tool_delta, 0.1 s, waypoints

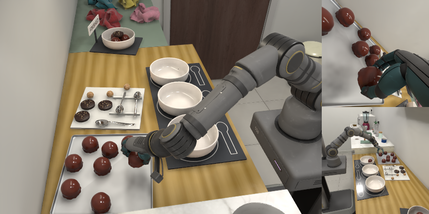R -68 632 536, -5 96 29, -88 -18 45, 41, tips 13 12 104, 18 66 105, 3 65 106. Base. Camera 697, 0 64 77, 100 0 0

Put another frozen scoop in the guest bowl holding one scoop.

R465491483501500500486t500506499i500496500m500497500 B500499501
